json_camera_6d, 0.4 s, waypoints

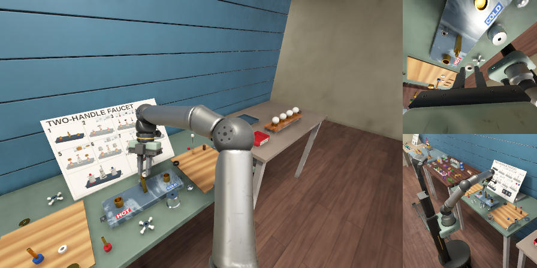R -222 147 615, -7 99 8, 98 9 -17, 21. Base. Camera 595, 0 -87 -49
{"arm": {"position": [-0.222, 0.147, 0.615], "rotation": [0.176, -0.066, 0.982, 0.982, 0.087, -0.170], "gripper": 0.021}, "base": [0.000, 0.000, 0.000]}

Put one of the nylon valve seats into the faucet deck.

{"arm": {"position": [-0.307, 0.178, 0.591], "rotation": [0.182, -0.068, 0.981, 0.979, 0.101, -0.175], "gripper": 0.000}, "base": [0.000, 0.000, 0.000]}
